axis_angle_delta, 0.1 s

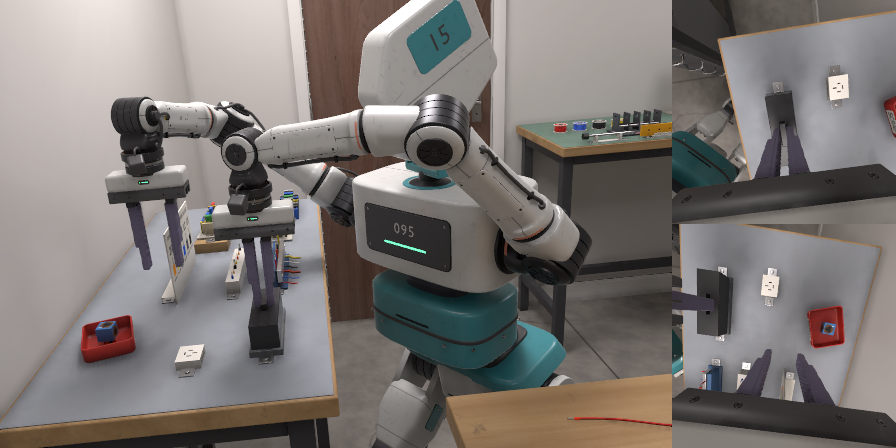R 490 -274 1029, 0 0 -100, 77 -64 0, 46. L 399 -103 971, 1 0 -100, 77 -64 1, 11. Base. Camera 901 672 1415, -62 -71 -33, -73 68 -8

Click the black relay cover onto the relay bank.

right position: 0.0 0.0 0.0; rotation: 0.67 0.32 0.67 0.1
left position: 0.0 0.0 0.0; gripper: 3.6
base: 0.0 0.0 0.0
